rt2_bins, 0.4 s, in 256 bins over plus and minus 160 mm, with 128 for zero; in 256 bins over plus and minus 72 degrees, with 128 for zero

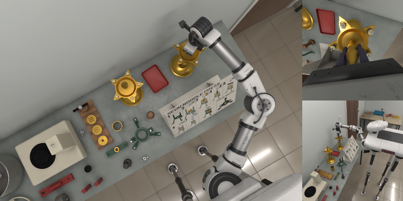R 798 -222 1071, -1 0 -100, 43 -90 0, 31. Base. Camera 590 113 2056, 9 -5 -99, -50 -87 0

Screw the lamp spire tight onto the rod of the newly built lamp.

0 128 128 127 128 127 43 207 128 128 128
